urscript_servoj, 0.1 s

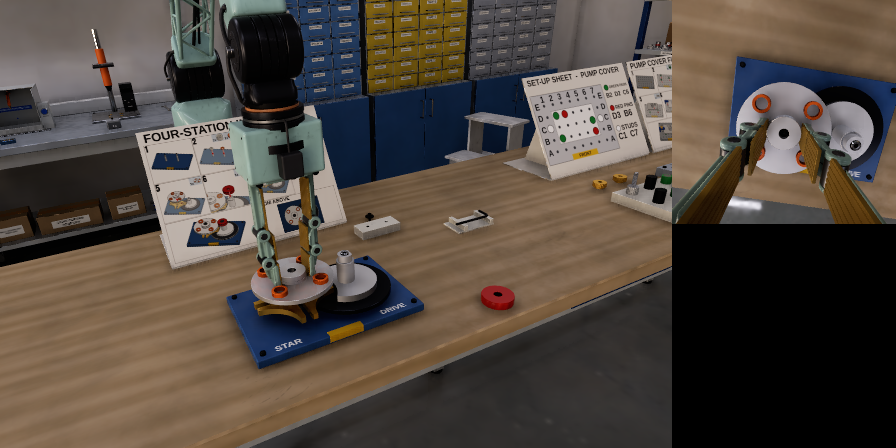R joints 0 41 102 0 37 -4, 811 -4 104, 0 0 -100, -5 100 0, 47. Torso joints 100. Camera 1469 -189 494, -84 34 -43, 41 91 -6
servoj([0.0064, 0.7161, 1.7730, 0.0038, 0.6540, -0.0612])
rq_move(186)
set_torso([0.100])

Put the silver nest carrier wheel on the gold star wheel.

servoj([0.0062, 0.7189, 1.7759, 0.0040, 0.6482, -0.0241])
rq_move(203)
